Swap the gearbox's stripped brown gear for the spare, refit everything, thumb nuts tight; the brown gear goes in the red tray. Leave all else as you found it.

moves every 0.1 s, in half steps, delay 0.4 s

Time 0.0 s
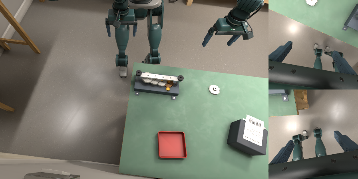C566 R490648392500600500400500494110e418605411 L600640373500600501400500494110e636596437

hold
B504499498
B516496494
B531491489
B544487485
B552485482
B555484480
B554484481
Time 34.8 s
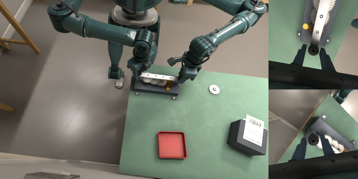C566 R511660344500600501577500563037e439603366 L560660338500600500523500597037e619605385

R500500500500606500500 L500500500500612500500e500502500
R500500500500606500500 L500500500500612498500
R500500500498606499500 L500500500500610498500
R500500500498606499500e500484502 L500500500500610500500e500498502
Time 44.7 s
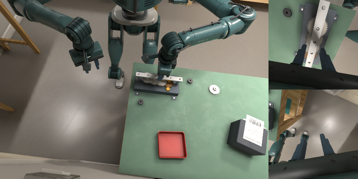C566 R460647340500600499411500455037e399602384 L535660341500600500512500599037e604604372

L500510500
hold
hold
L500492500
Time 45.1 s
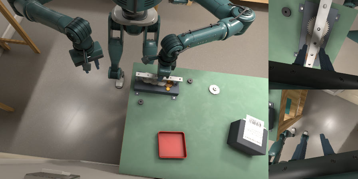C566 R460647340500600499411500455037e399602384 L536663341500600500512500599028e604605372

L500482500
L498470500
L500466498
L500472482
L499484461
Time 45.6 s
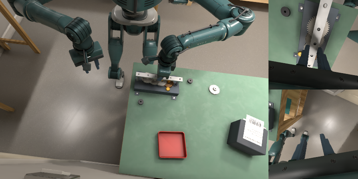C566 R460647340500600499411500455037e399602384 L536663341500600500512500599022e604605372

L497502435
L494516415
L495530404e451512475
L495540402e442514473
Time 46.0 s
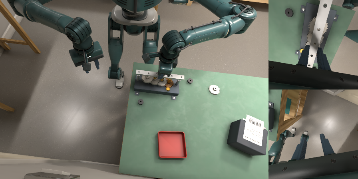C566 R460647340500600499411500455037e399602384 L535657340500600500512500599022e603603372

L496550406
L495558413
L498570424
L498574441
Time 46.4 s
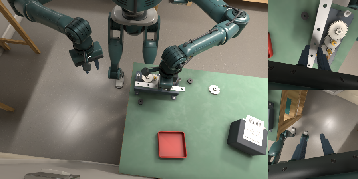C566 R460647340500600499411500455037e399602384 L534659323500600501512499599022e595605368

L499568463
L500552482498500499500
L501534494
L500520498
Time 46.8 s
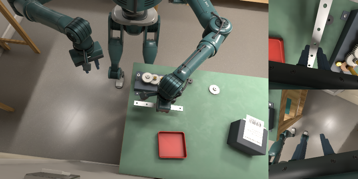C566 R460647340500600499411500455037e399602384 L533671305500600501512499599022e581611363

L500510500
L500504500500500500515
hold
hold
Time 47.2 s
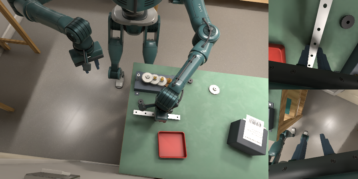C566 R460647340500600499411500455037e399602384 L533683300500600500512500599022e575618362

hold
hold
hold
L498490500
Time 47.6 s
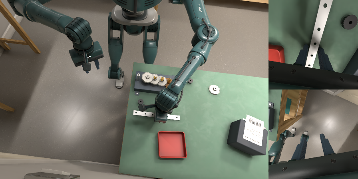C566 R460647340500600499411500455037e399602384 L533684300500600500512500599034e575618362

L499478504500500500493
L495458522e528472504
L488446544e540464505
L480440571e551464508
L476440588e553468514
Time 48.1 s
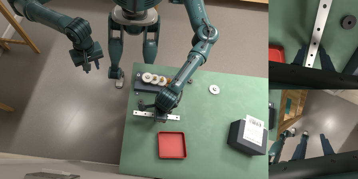C566 R460647340500600499411500455037e399602384 L533683300500600500512500599035e575618362

L474444597e547466515
L473452599
L472460604
L473466601
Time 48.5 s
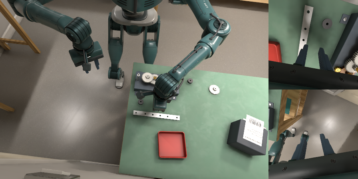C566 R460647340500600499411500455037e399602384 L530672311501600499512500599030e582612363

L479482583
L484494560
L491500531
hold
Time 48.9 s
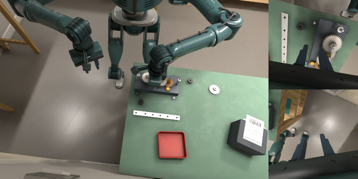C566 R460647340500600499411500455037e399603384 L525662332501600499512501599030e591606366

hold
hold
L500512500
L500522500
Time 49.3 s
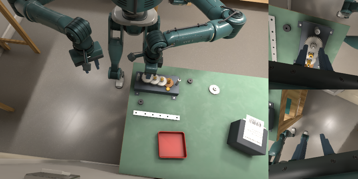C566 R460647340500600499411500455037e399603384 L522660343501600500512500599030e593604367

L500528500e502506500
L500524500500500500480
L500516500
hold
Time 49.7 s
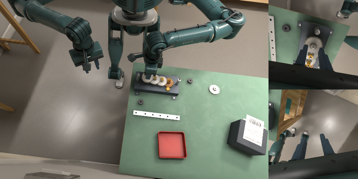C566 R460647340500600499411500455037e399603384 L522662343500600500512500599030e593605367

L500502498
hold
hold
hold
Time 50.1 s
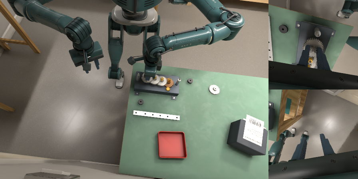C566 R460647340500600499411500455037e399602384 L522666343501600500512500599016e593606367

hold
L500486500
L500470500
L500458500
L501456498
L504464485
L511482469
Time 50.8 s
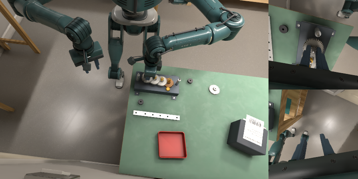C566 R460647340500600499411500455037e399602384 L522665343500600500512500599015e593606367

L518506446
L524528428
L526550422e490524494
L524566428e486524493
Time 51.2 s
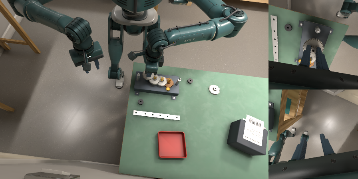C566 R460647340500600499411500455037e399602384 L522657342500600500512500599015e593603367

L519576442
L514580457
L508568473
L503552489
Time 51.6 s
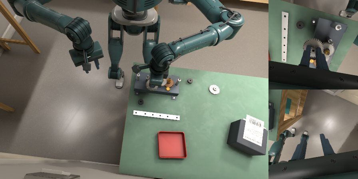C566 R460647340500600499411500455037e399602384 L527662328500600501512499599015e591606366

L501532496
L500520500
L500510500
L498504500500500500514
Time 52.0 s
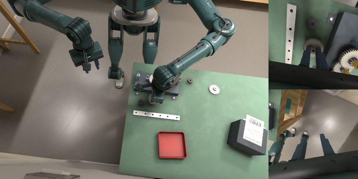C566 R460647340500600499411500455037e399602384 L530677318500600501512499599015e588613365

hold
L500502500
hold
hold
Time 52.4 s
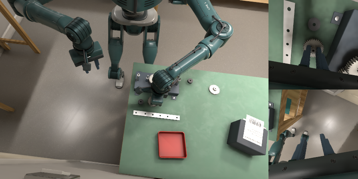C566 R460647340500600499411500455037e399602384 L530682318500600500512500599015e588616365

hold
L500484502
L499468502
L500442510
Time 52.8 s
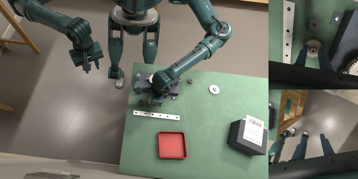C566 R460647340500600499411500455037e399602384 L530683318500600500512500599029e587616365

L501426522
L502422543e530454513
Re500498500 L501432564
L502450578
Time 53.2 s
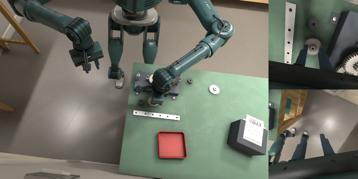C566 R460647340500600499411500455037e399602384 L530678318500600500512500599029e588614365

L503466582
L502488569
L501496547
L500502525
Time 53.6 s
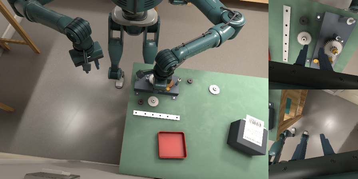C566 R460646340500600499411500455037e399603384 L530663329500600500512500599029e594606367

hold
hold
L500500500
L500504500
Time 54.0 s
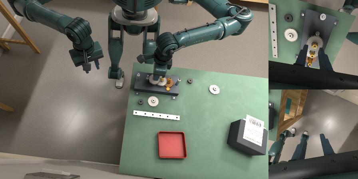C566 R460647340500600499411500455037e399602384 L531660341500600500512500599029e600603370

L500516500
L500532500
L500538500
L500536500500500500481
L500522500
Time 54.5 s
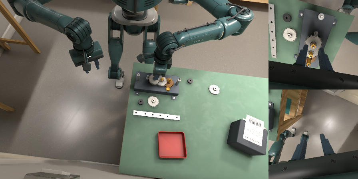C566 R460647340500600499411500455037e399602384 L531660342500600500512500599029e600603370

L500510500
L500502500
hold
L500502500500500500495
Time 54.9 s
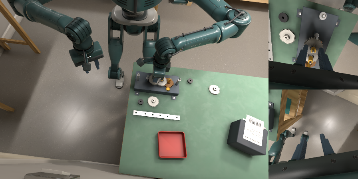C566 R460647340500600499411500455037e399602384 L531667342501600500512500599025e600607370

L500502500500500500504
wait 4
L500480500
L500458500
L500440500
L501440498
L510456483
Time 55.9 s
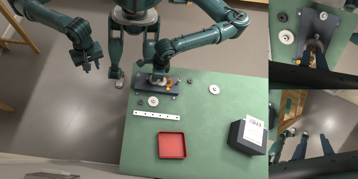C566 R460647340500600499411500455037e399602384 L531668342501600500512500599015e600607370

L520480464
L535508440
L545530423
L550548418
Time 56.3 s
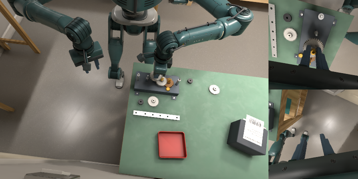C566 R460647340500600499411500455037e399602384 L531658342500600500512500599015e600603370

L547562421e490524492
L539576433
L530582445
L521576466
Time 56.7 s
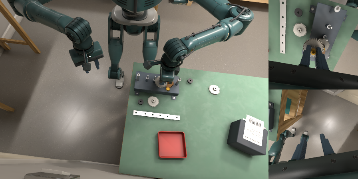C566 R460647340500600499411500455037e399602384 L538658330500600501512499599015e601604370

L508560484
L501538496
L500520498
L500510500
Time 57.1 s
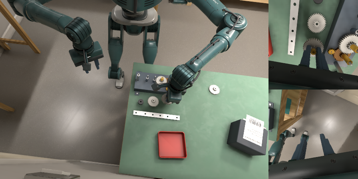C566 R460647340500600499411500455037e399602384 L546673316500600501511499599015e598611369

L500504500500500500514
hold
hold
hold
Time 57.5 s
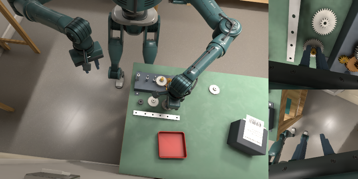C566 R460647340500600499411500455037e399602384 L547682313500600500512500599015e597616368

hold
hold
hold
hold
L500482500
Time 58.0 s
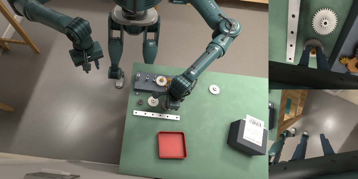C566 R460647340500600499411500455037e399602384 L547682313501600500512500599023e597616368

L501460504
L497434515e515464504
L491420531e519456510
L485424555
L479442575
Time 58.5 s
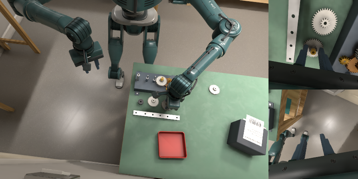C566 R460647340500600499411500455037e399602384 L547681314501600500512500599029e597615368

L476462588
L475478591
L480490573
L486496551e510490508
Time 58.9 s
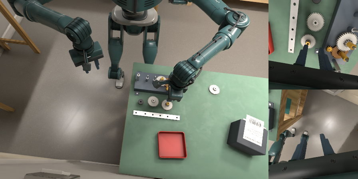C566 R460647340500600499411500455037e399602384 L546666320500600500512500599029e601608370

L492500527
L496500509
hold
hold
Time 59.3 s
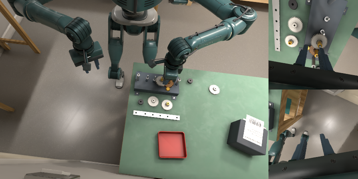C566 R460647340500600499411500455037e399602384 L541660338501600499512501599029e607605374

L500522500
L500542500
L500550500
L500542498500500500481
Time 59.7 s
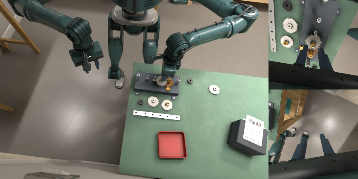C566 R460647340500600499411500455037e399602384 L540660341501600500512500599029e607604374

L500528500
L500512500
hold
hold
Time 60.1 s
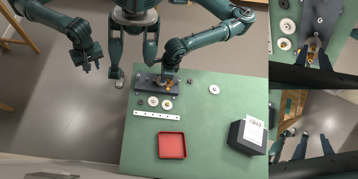C566 R460647340500600499411500455037e399602384 L540667341501600500512500599029e607608374

hold
L500502500500500500495
L500502500500500500504
hold
hold
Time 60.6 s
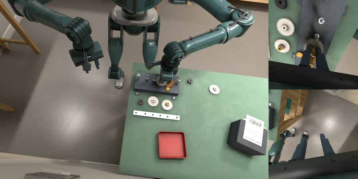C566 R460647340500600499411500455037e399602384 L540670341501600500512500599015e607609374

L500488500
L500472500
L500454500
L500448500
L500448502
L502452500
L512466491
L528482479e513490509
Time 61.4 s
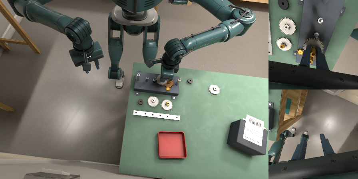C566 R460647340500600499411500455037e399602384 L540665341501600500512500599015e607607374

L549500464e520494516
L566516451
L574530447
L574538447
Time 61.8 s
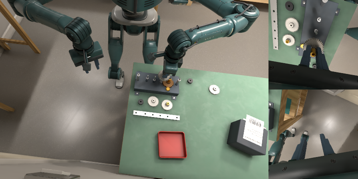C566 R460647340500600499411500455037e399602384 L541656340501600500512500599015e607603375

L570550450
L564558452
L554568460
L544572469
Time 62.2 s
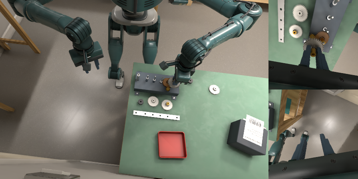C566 R460647340500600499411500455037e399602384 L553658331500600500512500599015e612604378

L526564481e500522502
L510548491e498512499
L501532498
L500518500
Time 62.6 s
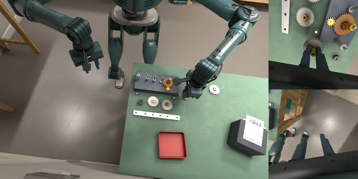C566 R460647340500600499411500455037e399602384 L567670321500600501512499599015e614610379

L500506500
L500504500500500500514
hold
hold
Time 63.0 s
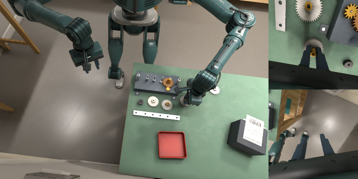C566 R460647340500600499411500455037e399602384 L571681318501600500512500599015e613614379

hold
hold
hold
L500472500
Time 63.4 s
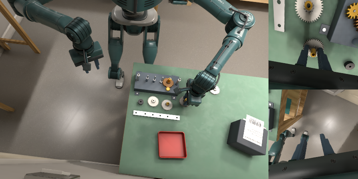C566 R460647340500600499411500455037e399602384 L571682318501600500512500599029e613615379

L499444502
L489418513
L474410527
L455420544
L440442558e500472502
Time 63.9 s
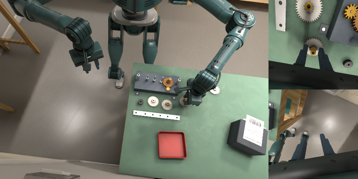C566 R460647340500600499411500455037e399602384 L570679318500600500512500599029e613614379

L430466568e498476500
L428486569
L442504557
L460510538
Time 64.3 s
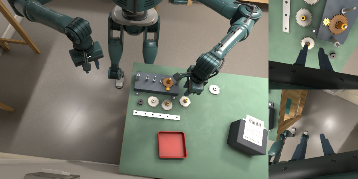C566 R460647340500600499411500455037e399602384 L564662325501600500512500599029e615608380

L480510519
hold
hold
L500500500
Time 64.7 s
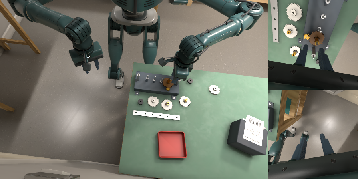C566 R460647340500600499411500455037e399602384 L550659338501600500512500599029e613605379

L500502500
L500514500
L500526500
L500542500
L500552500
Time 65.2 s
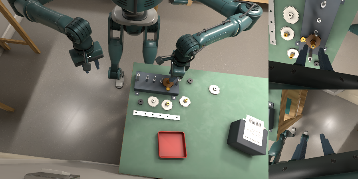C566 R460647340500600499411500455037e399602384 L549660340501600500512500599029e613605379

L500546500
L500532500500500500481
L500518500
hold
